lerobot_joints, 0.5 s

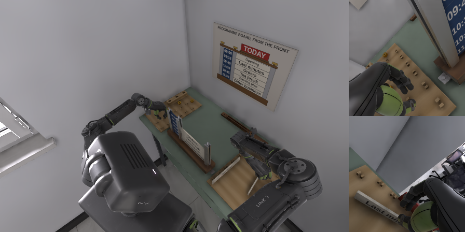R joints 102 25 -127 91 85 -98 159, 481 -257 72, -1 -10 -100, -11 -99 10, 13, tips 15 33 124, 23 61 126, 6 61 125, -10 40 66, -21 39 59. L joints 44 61 -42 83 81 -59 -21, 542 380 67, 0 0 -100, -86 50 0, 16, tips 15 -31 124, 23 -62 126, 6 -62 126, -10 -40 66, -21 -39 59. Torso joints 351. Base. Camera -9 -232 939, 50 46 -73, 57 -81 -12
{"right_j1.pos": 101.6, "right_j2.pos": 25.3, "right_j3.pos": -126.7, "right_j4.pos": 90.9, "right_j5.pos": 85.0, "right_j6.pos": -98.1, "right_j7.pos": 158.8, "right_grip.pos": 13, "right_thumb_x.pos": 15.1, "right_thumb_y.pos": 32.8, "right_thumb_z.pos": 124.4, "right_index_x.pos": 23.5, "right_index_y.pos": 60.6, "right_index_z.pos": 125.5, "right_middle_x.pos": 6.4, "right_middle_y.pos": 60.8, "right_middle_z.pos": 125.5, "right_ring_x.pos": -9.7, "right_ring_y.pos": 40.3, "right_ring_z.pos": 65.6, "right_little_x.pos": -21.4, "right_little_y.pos": 38.9, "right_little_z.pos": 59.5, "left_j1.pos": 44.4, "left_j2.pos": 60.9, "left_j3.pos": -41.6, "left_j4.pos": 83.1, "left_j5.pos": 81.2, "left_j6.pos": -58.5, "left_j7.pos": -20.8, "left_grip.pos": 17, "left_thumb_x.pos": 14.8, "left_thumb_y.pos": -31.0, "left_thumb_z.pos": 124.2, "left_index_x.pos": 23.5, "left_index_y.pos": -62.3, "left_index_z.pos": 125.6, "left_middle_x.pos": 6.1, "left_middle_y.pos": -62.3, "left_middle_z.pos": 125.6, "left_ring_x.pos": -9.6, "left_ring_y.pos": -39.9, "left_ring_z.pos": 66.1, "left_little_x.pos": -21.5, "left_little_y.pos": -39.2, "left_little_z.pos": 59.5, "t1.pos": 351.3, "forward.pos": 0.0, "left.pos": 0.0, "turn_left.pos": 0.0}

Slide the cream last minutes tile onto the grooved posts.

{"right_j1.pos": 100.0, "right_j2.pos": 24.8, "right_j3.pos": -127.0, "right_j4.pos": 90.0, "right_j5.pos": 84.0, "right_j6.pos": -97.2, "right_j7.pos": 159.1, "right_grip.pos": 13, "right_thumb_x.pos": 15.2, "right_thumb_y.pos": 32.6, "right_thumb_z.pos": 124.5, "right_index_x.pos": 23.2, "right_index_y.pos": 61.4, "right_index_z.pos": 124.8, "right_middle_x.pos": 6.4, "right_middle_y.pos": 60.7, "right_middle_z.pos": 125.5, "right_ring_x.pos": -9.7, "right_ring_y.pos": 40.3, "right_ring_z.pos": 65.7, "right_little_x.pos": -21.3, "right_little_y.pos": 38.9, "right_little_z.pos": 59.5, "left_j1.pos": 44.4, "left_j2.pos": 60.8, "left_j3.pos": -41.6, "left_j4.pos": 83.1, "left_j5.pos": 81.2, "left_j6.pos": -58.5, "left_j7.pos": -20.8, "left_grip.pos": 18, "left_thumb_x.pos": 14.7, "left_thumb_y.pos": -30.9, "left_thumb_z.pos": 124.2, "left_index_x.pos": 23.5, "left_index_y.pos": -62.2, "left_index_z.pos": 125.7, "left_middle_x.pos": 6.1, "left_middle_y.pos": -62.9, "left_middle_z.pos": 125.7, "left_ring_x.pos": -9.7, "left_ring_y.pos": -39.9, "left_ring_z.pos": 66.2, "left_little_x.pos": -21.0, "left_little_y.pos": -39.3, "left_little_z.pos": 58.7, "t1.pos": 351.3, "forward.pos": 0.0, "left.pos": -0.1, "turn_left.pos": 0.0}
